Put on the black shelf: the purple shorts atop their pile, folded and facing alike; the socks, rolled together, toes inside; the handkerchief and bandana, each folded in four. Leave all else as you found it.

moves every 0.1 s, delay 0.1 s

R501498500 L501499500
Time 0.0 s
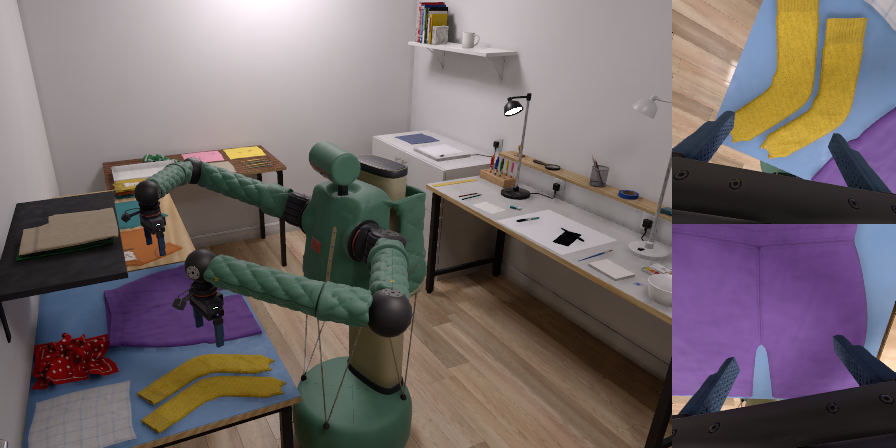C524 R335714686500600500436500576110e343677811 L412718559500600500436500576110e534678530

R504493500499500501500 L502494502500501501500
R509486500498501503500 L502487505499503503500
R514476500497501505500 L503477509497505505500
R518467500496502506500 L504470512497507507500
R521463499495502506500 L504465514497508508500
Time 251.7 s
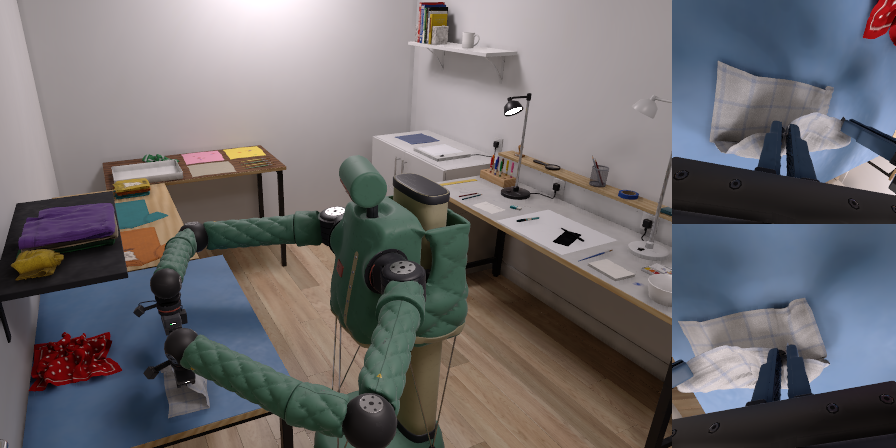C524 R380745579503599489458511590009e366709709 L393745549476584549465446576008e521707470

R512495507499500499500 L510495506
hold
R502499501
hold
L501498501
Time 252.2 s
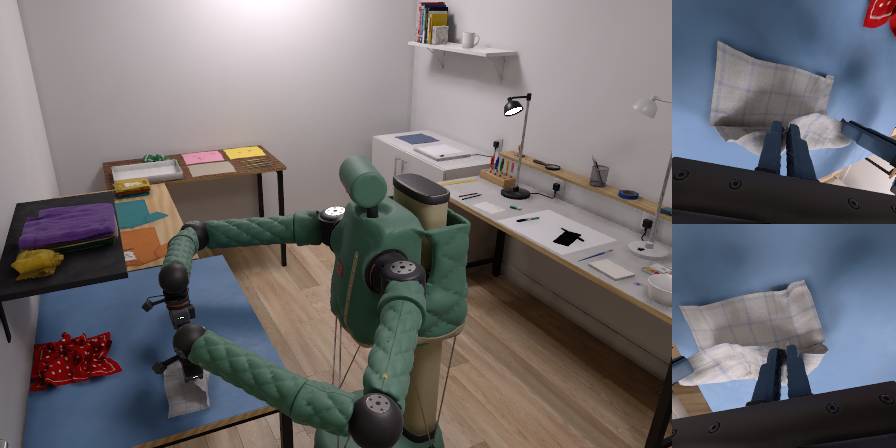C524 R385743581504599487459513590009e366710711 L397743551476584549465446577008e523706469

hold
hold
hold
R497501500499500500500 L497501499
R494504499 L493503498499500499500
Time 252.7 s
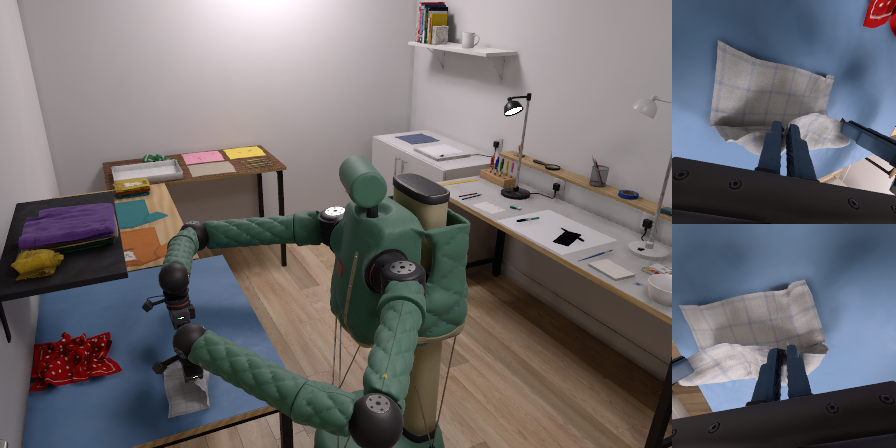C524 R385743581504599487459513590009e366710711 L397743551476584549465446576008e523706469

R490507497498500499500 L489506496497500498500
R488508495 L486507495496500499500
R487510495498500499500 L485509494496500499500
R488510495498500500500 L487510494496500498500
R488512496497501500500 L487511495496500498500e480501506
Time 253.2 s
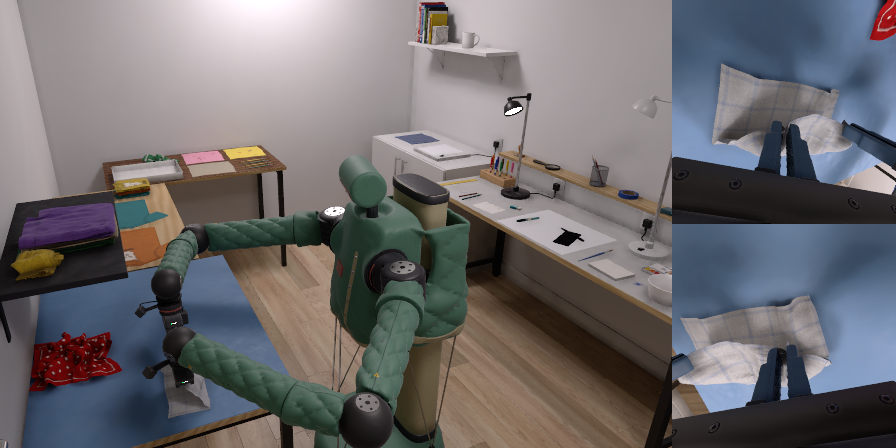C524 R379748578506599485459516590009e367713711 L391747548478587545464450579008e517707470

R488512496496500499500 L488511496496500499500e481501506
R489513497496500498500 L489512495495499499500e482502506
R490513497496500498500 L489513495495500498500
R491514497 L490514496
R492514498498500500500 L492514496498500499500
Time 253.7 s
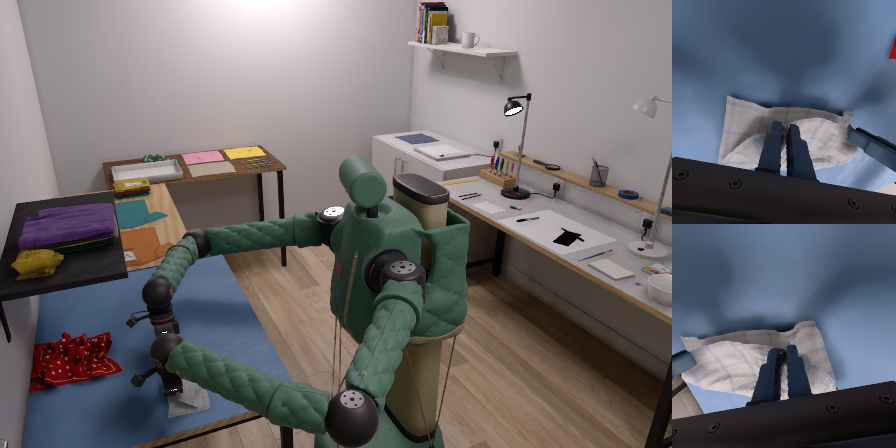C524 R373755576508597479459523589009e367719713 L384755545481591538462458583008e510707473

R495512499 L495512497
R497509500500500500507 L497508499499500500508
R498505502501500501500 L500504499498500500500
R499502503503500501518e499496494 L501500498495500499513
R499499505504500502500e499494493 L502499497493500497500
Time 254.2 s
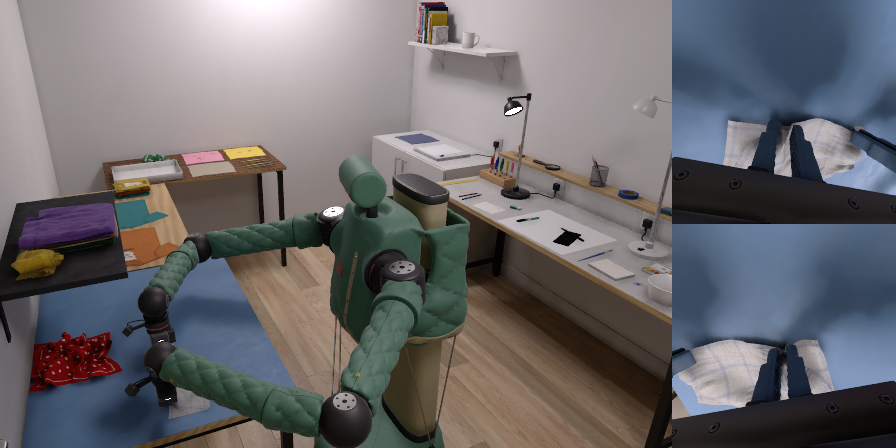C524 R370762575508597478459523588015e368723713 L381761543482592536462460584016e507709474

R498498506505500502511 L503499497492500496511
R498499507505500503500 L503498495491499496500
R498499507506500503510 L503498495490500496510
R498498508507500503500 L503498495489500495500
R498498507506500503500 L503498496490500495500e484489506
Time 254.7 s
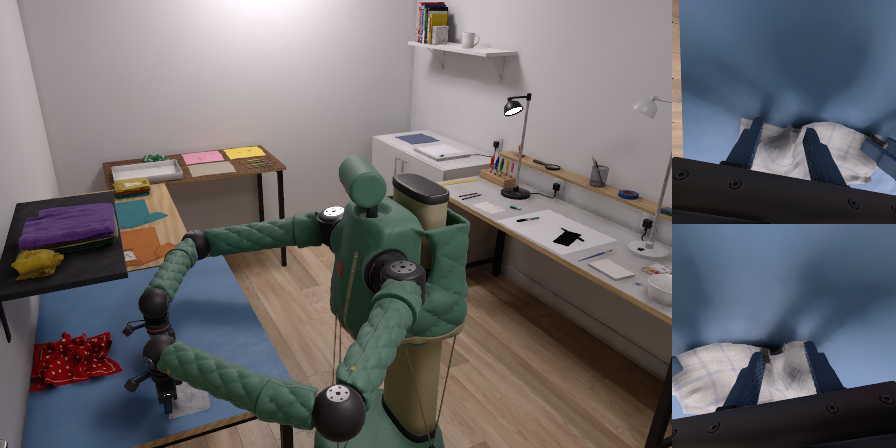C524 R369762578504599487458513590048e367718711 L382761540489597521460476588048e503704475

R499498505 L502498497494500498500e489494505
R500497503501500501500 L502497499497500499500
R501493502502500501500 L503494500
R502489503503500501503 L504491501498500499503
R502482505504500502500 L505485500496500498500
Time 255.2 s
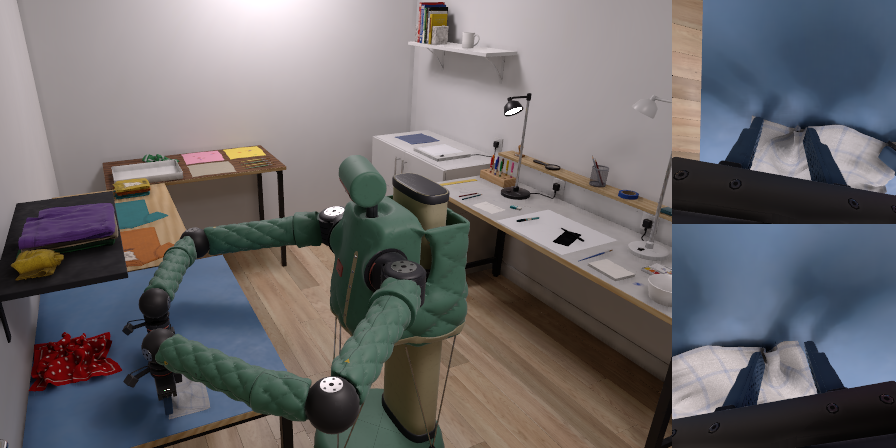C524 R368761580501600494458506591048e367716709 L383760538493599511459487590048e501700476

R503477507504500502500 L507480501495500498500
R505476508503500501500 L508477503496500498500
R506476509 L509477504496500498500
R507478509e499490504 L509477506496500498500
R507479509 L509478507496500499500e493488504
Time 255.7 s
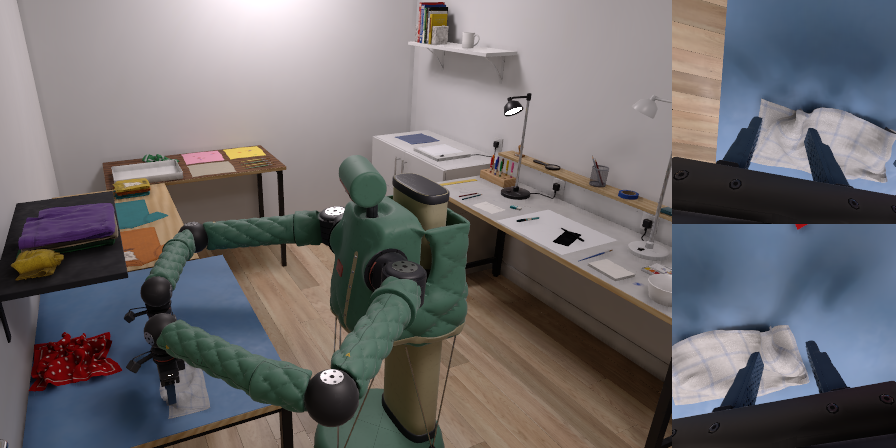C524 R370751583498600499458500591051e366709709 L387751538497600504458495591051e500695476

R507483508 L508482506497500499500
R505487507 L506486505498500499500
R503495505 L504495503
R501497502
hold
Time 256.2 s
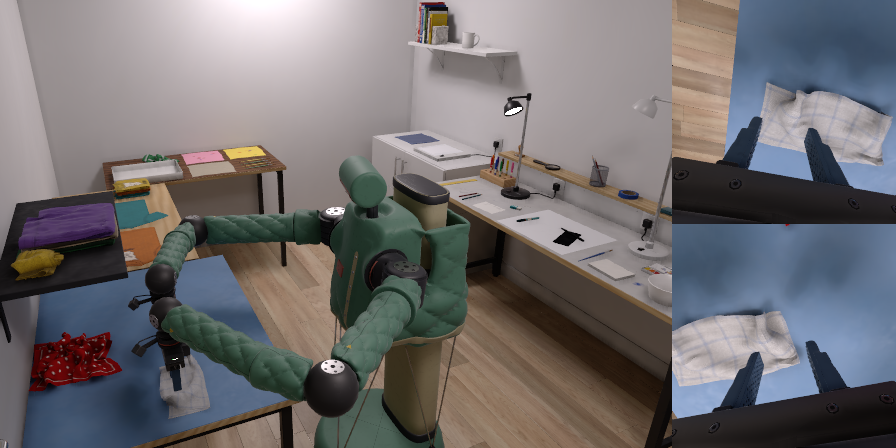C524 R372743586498600499458500591051e366704711 L390743541498600500458500591051e500690477

hold
R500499501499497500500 L501499501500504500500
R499500501499493501503 L500500500500508501500
R498502501498488501500 L499502499500512502500
R498503501498484501500 L499503498500515502503
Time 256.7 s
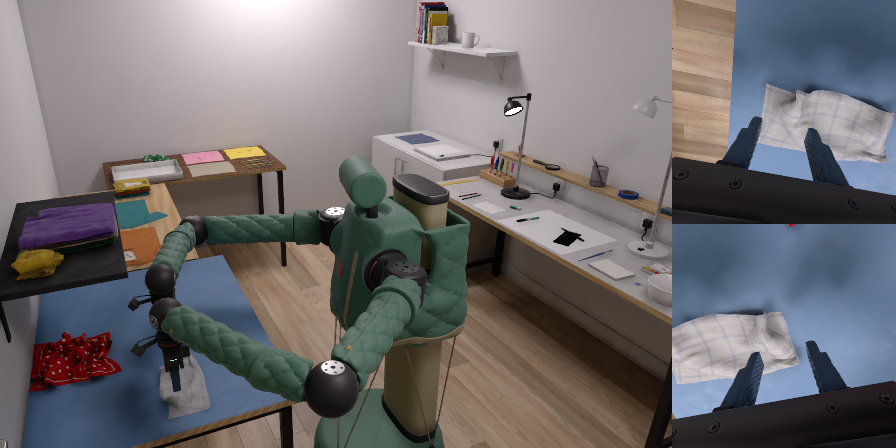C524 R372744586498600499454500589051e366705712 L390744540498600500464499593051e500690476

R498504502498483501500 L498503497501517502500
R498503501498483501500 L498503497501518502505
R497503501497483501500 L499503497501518502500e501506499
R497504501497483500504 L499503497501517503500
R497504502498483500500 L499503497501517503500
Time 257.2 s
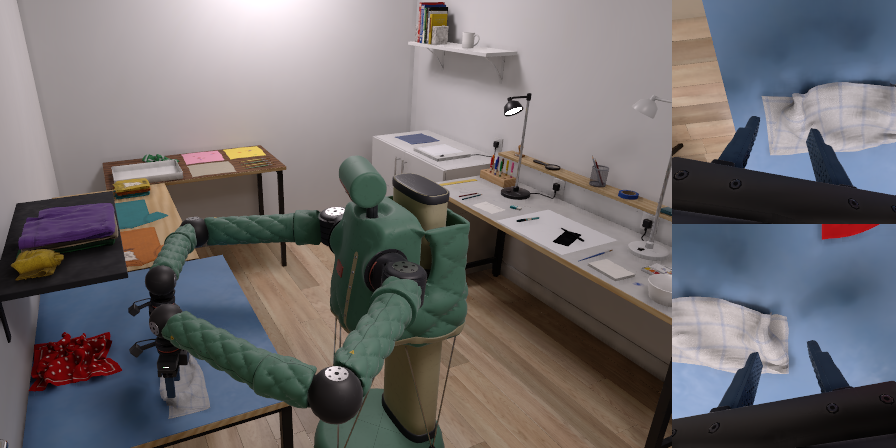C524 R371746586497600494429502570054e366707715 L389746538495600503494497600056e503693475

R497503502498483501500 L499503497500517502503
R498503501498483501500 L499503498500517502500
R498503501498483501503 L499503498501517502500
R498503501498483501500 L499503497501517502500e499506500
R498504502497483501500 L499503497501517503504
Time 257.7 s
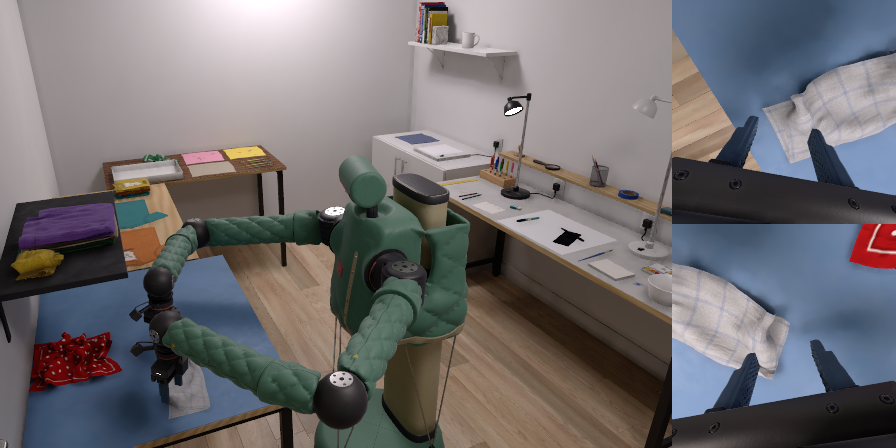C524 R369749586499599490410504543061e366710717 L388749536492599506527496596059e505696474

R498504502497483501500 L499503498501517503500
R497504502498483501504 L499504498501517502500
R497503501498483501500 L499503497500517502500
R498503501498482501500 L500503497500517502503
R498503502498483501500 L500503497501517502500e497505500
